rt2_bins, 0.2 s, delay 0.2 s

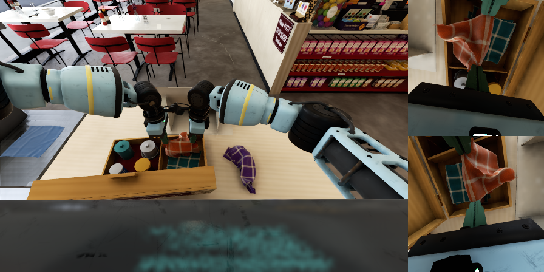R 471 43 142, -7 18 -98, 100 6 -6, 2. L 467 155 142, -4 -6 -100, -100 1 4, 2. Base. Head 0 52. Camera 106 0 623, 62 0 -78, 0 -100 0

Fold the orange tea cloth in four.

0 123 128 122 128 132 128 252 122 128 121 128 132 128 255 128 128 128 128 128
